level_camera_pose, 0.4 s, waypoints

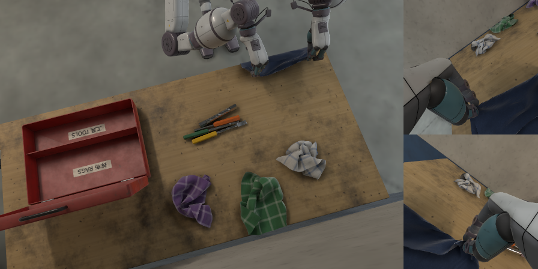R 188 1139 627, 3 99 -16, 30 -17 -94, 0, tips 21 42 153, 30 59 154, 6 57 153. L 422 1133 688, 3 98 -17, -19 18 97, 0, tips 22 -45 153, 31 -61 154, 8 -58 153. Base. Camera 2020, -3 96 29, 100 4 0
R547785407503599484530483406000t500500500i500500500m500500500 L606783422503598483481518597000t500500500i500500500m500500500 B500500500

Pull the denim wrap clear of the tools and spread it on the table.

Rt504531488i498480491m501493496 Lt504467486i497521490m499508496
